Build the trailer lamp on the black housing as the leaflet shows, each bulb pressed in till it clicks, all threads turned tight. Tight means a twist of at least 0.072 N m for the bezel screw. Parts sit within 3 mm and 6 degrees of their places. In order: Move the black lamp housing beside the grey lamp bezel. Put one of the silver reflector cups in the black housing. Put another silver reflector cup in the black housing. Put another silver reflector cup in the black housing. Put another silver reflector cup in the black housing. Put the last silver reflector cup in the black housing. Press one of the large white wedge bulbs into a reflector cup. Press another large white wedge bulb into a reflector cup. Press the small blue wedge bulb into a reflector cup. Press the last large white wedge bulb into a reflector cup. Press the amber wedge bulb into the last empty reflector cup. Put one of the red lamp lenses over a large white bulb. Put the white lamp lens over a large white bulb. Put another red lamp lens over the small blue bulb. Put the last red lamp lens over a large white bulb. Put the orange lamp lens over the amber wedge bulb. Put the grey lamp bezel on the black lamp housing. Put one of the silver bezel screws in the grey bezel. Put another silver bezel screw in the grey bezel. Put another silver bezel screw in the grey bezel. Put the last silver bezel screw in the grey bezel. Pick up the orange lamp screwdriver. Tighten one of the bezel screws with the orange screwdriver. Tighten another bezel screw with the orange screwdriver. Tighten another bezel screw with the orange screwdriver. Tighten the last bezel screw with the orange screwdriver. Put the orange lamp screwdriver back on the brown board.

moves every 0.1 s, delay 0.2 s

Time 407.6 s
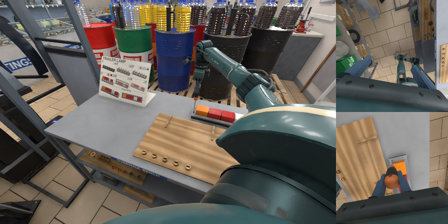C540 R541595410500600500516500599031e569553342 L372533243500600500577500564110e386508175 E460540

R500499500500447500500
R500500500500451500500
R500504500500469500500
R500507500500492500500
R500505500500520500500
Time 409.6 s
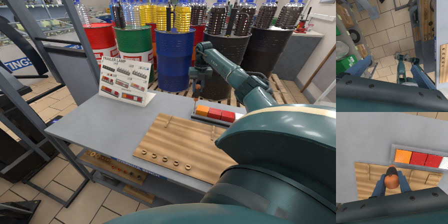C540 R541596410500600500598500482031e568556342 L372533243500600500577500564110e386507175 E460540

R500503500500554501500
R500503500500554500500
R499503500500553500500
R499503500500553500500
R500503500500554500500e496507499
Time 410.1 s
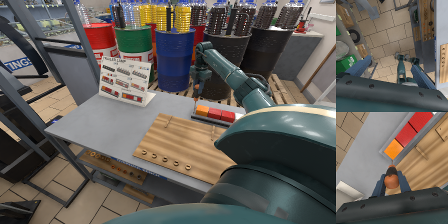C540 R541596410500600500539500408031e567557342 L372533244500600500577500564110e386507175 E460540

R500503500500554500500
R500503500500553500500
R500502500500550500500
R500499500500532501500
R500496500500509501500
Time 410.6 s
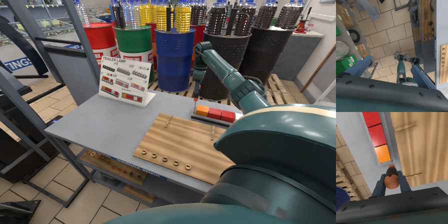C540 R541596410501600500439501421031e565560342 L372533243500600500577500564110e386507175 E460540

R500495499500481500500
R499496499500459500500
R500499500500449500500
R500500501499447500500
R500500500499447500500
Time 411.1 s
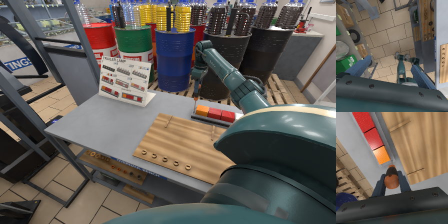C540 R541595410500600501465501406031e567558342 L372533243500600500577500564110e386507175 E460540

R500499500500447500500
R500499500500447501500
R500499500500448501500
R500500500500448500500
R500500500500447500500
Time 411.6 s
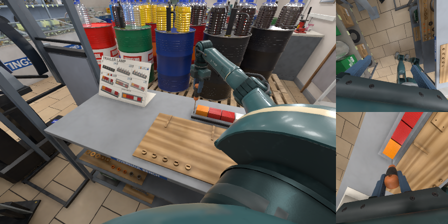C540 R541595410499600500566501425031e568556341 L372533243500600500577500564110e386507175 E460540

R500500500500447500500
R500500500500447500500
R500499500500447500500
R500499500499447500500
R500500500499447500500
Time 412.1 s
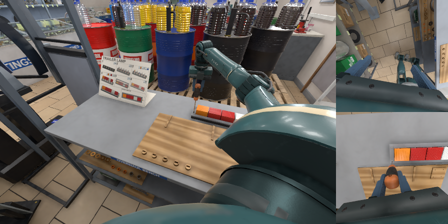C540 R541595410499600500599501513031e569554341 L372533243500600500577500564110e386507175 E460540

R500500500500447500500
R501499500500447500500
R500499500500447500500
R499500500499447500500
R500500500499447500500e498501500
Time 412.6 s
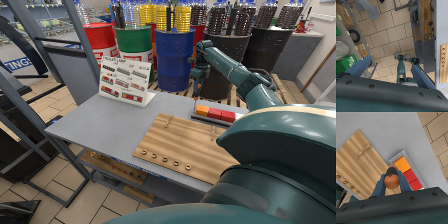C540 R541595410500600500552500585031e570553342 L372533243500600500577500564110e386507175 E460540

R500500500499448500500
R500500500500448500500
R500499500500447500500
R500499500499450500500
R500500500499469500500
